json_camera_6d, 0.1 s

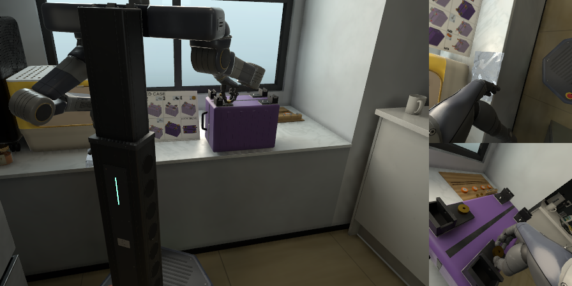R 74 -227 1555, -2 91 42, 85 -21 48, 18, tips 13 30 123, 24 63 124, 6 63 124, -10 42 56, -22 42 51. L -502 42 1280, -40 91 4, -22 -5 -97, 96, tips 15 12 123, 21 -106 124, 4 -106 125, -13 -107 122, -28 -104 102. Base. Camera 1392, 3 -91 -41
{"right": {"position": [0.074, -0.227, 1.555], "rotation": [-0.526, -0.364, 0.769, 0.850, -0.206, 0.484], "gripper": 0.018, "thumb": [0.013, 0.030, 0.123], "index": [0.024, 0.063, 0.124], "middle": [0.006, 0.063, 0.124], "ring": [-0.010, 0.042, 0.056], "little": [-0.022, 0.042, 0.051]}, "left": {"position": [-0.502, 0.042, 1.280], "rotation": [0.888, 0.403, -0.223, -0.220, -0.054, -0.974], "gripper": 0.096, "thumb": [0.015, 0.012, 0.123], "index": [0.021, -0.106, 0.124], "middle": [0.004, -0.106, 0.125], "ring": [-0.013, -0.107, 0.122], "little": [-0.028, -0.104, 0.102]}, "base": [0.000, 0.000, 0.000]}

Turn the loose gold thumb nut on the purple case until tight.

{"right": {"position": [0.074, -0.228, 1.558], "rotation": [-0.221, -0.405, 0.887, 0.975, -0.072, 0.209], "gripper": 0.004, "thumb": [0.017, 0.050, 0.117], "index": [0.023, 0.054, 0.122], "middle": [0.005, 0.054, 0.121], "ring": [-0.010, 0.042, 0.057], "little": [-0.022, 0.042, 0.051]}, "left": {"position": [-0.502, 0.041, 1.280], "rotation": [0.887, 0.403, -0.223, -0.220, -0.055, -0.974], "gripper": 0.096, "thumb": [0.015, 0.012, 0.123], "index": [0.021, -0.106, 0.124], "middle": [0.004, -0.106, 0.125], "ring": [-0.013, -0.107, 0.122], "little": [-0.028, -0.104, 0.102]}, "base": [0.000, 0.000, 0.000]}
